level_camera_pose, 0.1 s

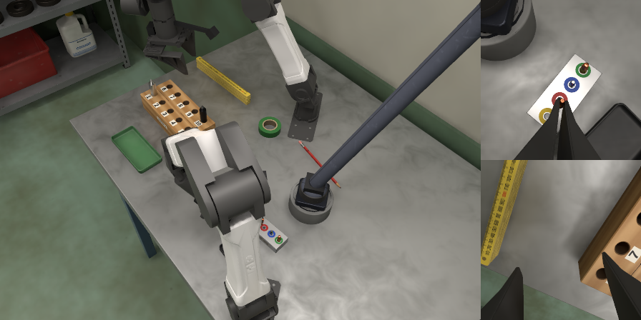R -142 715 899, 7 100 1, -21 3 -98, 75. L 38 775 440, 60 79 -11, -29 9 -95, 5. Camera 833, 0 79 61, 100 0 0
R465679475507600501479503402075 L509694360560579489471509405005

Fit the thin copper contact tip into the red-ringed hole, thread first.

L510695360563576487472507404000
